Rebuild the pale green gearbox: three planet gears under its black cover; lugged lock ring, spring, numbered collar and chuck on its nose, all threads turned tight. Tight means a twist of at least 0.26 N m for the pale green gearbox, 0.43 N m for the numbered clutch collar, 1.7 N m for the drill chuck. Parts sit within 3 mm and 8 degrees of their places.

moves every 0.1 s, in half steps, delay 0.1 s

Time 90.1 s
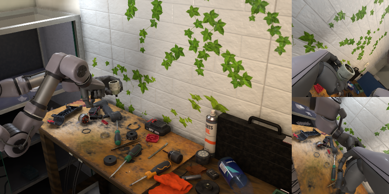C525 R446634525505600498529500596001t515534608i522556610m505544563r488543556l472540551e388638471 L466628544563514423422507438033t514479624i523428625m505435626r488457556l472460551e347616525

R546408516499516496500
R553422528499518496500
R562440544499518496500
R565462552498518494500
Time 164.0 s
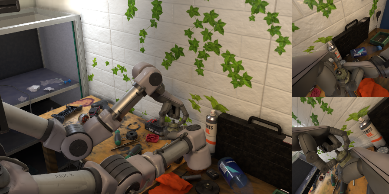C525 R511651496416515552554515583003t528565599i526605625m505560623r489554622l460602603e482620395 L522643492499596472414485451020t515478608i523431610m505455563r488457555l472460551e445631452

hold
Lt500502500i500498500
Lt500504500i500495500m500501505r500502504l500501504
Lt500505500i500494500m500501506r500503506l501502505
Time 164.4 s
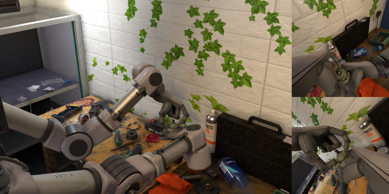C525 R511651496416515552554515583003t528565599i526605625m505560623r489554622l460602603e482620395 L522643492499596472414485451022t515479608i523429610m505455563r488457555l472460551e445631452

Lm500500506r500502507l500502505
Lm500500506r500501506l500501504
Lm500500505r500500504l500500503
Lm500500504r500500503
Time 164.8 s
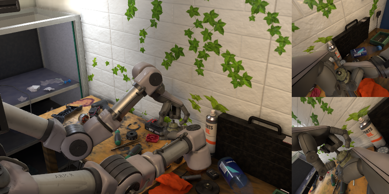C525 R511651496416515552554515583003t528565599i526605625m505560623r489554622l460602603e482620395 L522643492499596472414485451029t515484608i524424610m505456570r489460563l473463557e445631452

Ll500500501
hold
hold
L500488503
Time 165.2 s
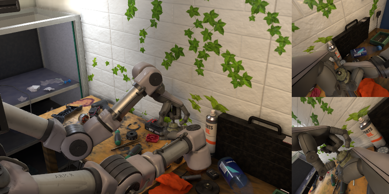C525 R511651496416515552554515583003t528565599i526605625m505560623r489554622l460602603e482620395 L522643492499596472414485451030t515484608i524424610m505456574r489460566l473463559e445631452

L501476504
L502462509
L502456509
L502462509
